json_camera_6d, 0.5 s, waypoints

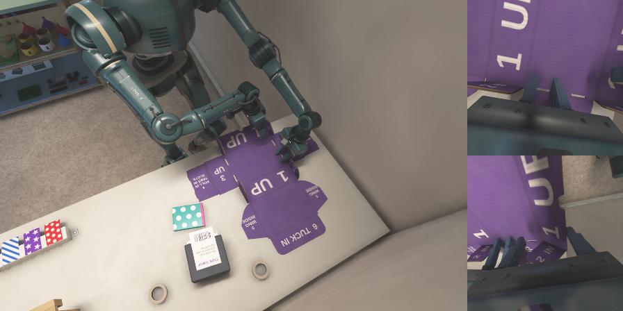R 95 -108 1041, 22 51 83, -44 -71 55, 82. L 188 5 1029, -35 59 73, -42 -80 44, 28. Base. Camera 915, 4 -48 -88
{"right": {"position": [0.095, -0.108, 1.041], "rotation": [-0.869, 0.490, -0.067, -0.442, -0.711, 0.547], "gripper": 0.082}, "left": {"position": [0.188, 0.005, 1.029], "rotation": [-0.837, 0.153, -0.526, -0.419, -0.796, 0.437], "gripper": 0.028}, "base": [0.000, 0.000, 0.000]}

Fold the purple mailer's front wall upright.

{"right": {"position": [0.085, -0.124, 1.059], "rotation": [-0.873, 0.484, -0.058, -0.424, -0.696, 0.579], "gripper": 0.078}, "left": {"position": [0.184, 0.009, 1.045], "rotation": [-0.831, 0.157, -0.534, -0.422, -0.803, 0.420], "gripper": 0.030}, "base": [0.000, 0.001, 0.000]}
